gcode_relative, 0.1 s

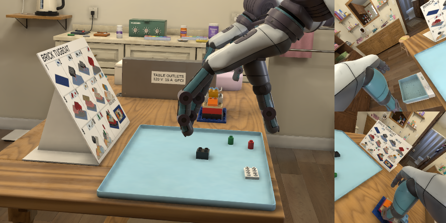R 736 -300 158, 1 1 -100, 91 41 1, 50, tips 21 10 153, 21 107 154, 9 54 93. L 582 542 215, 0 0 -100, -94 -33 0, 119, tips 22 14 152, 30 -130 154, 6 -130 154. Base. Camera 458 1436 438, 24 -94 -23, -97 -26 4

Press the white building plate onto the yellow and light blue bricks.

T1 G91 G1 X-7.7 Y22.1 Z-0.2 A0.1 B0.1 C3.5 S36.7
T1 M100 (thumb) 1.1 3.9 -6.3
T1 M100 (index) 1.1 -3.7 -5.9
